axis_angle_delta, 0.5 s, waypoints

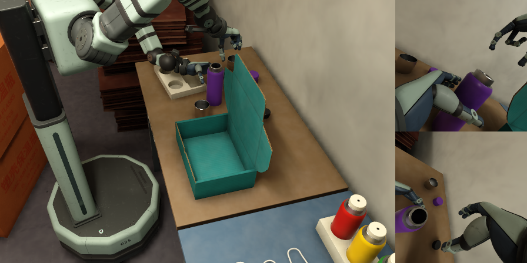R 515 -213 984, 15 -20 -97, 94 34 8, 67, tips 13 -1 105, 20 78 106, 5 79 105, -8 34 55. L 486 -156 851, 5 -100 -8, -100 -5 -1, 81, tips 13 10 103, 18 -89 104, 3 -90 105, -11 -90 102. Base. Camera -126 -1094 1673, 36 61 -71, 87 -50 1

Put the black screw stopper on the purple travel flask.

right position: 7.1 -9.2 -0.7; rotation: 0.19 0.00 -0.98 32.2; gripper: 5.2; thumb: 0.0 1.4 0.0; index: 0.0 -0.5 0.0; middle: 0.0 -0.8 0.0; ring: -0.1 0.0 0.0
left position: 0.1 -2.7 -0.6; rotation: 0.66 0.71 0.24 0.1; gripper: 7.3; thumb: 0.0 -0.8 0.1; index: 0.0 0.8 0.1; middle: 0.0 0.8 0.0; ring: 0.0 0.8 0.0
base: 0.0 0.0 0.0
